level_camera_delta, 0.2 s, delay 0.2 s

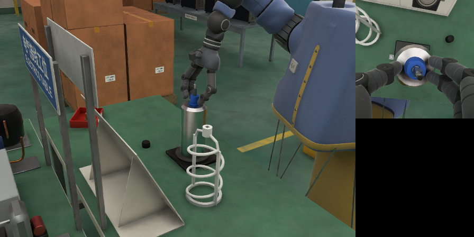R 68 466 1127, -26 96 -12, -58 -6 81, 43, tips 0 -34 176, 15 32 178, -15 32 178. Camera 720, 1 44 90, 100 -1 0

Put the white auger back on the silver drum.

R498474500500500500501t500500500i500500500m500501500
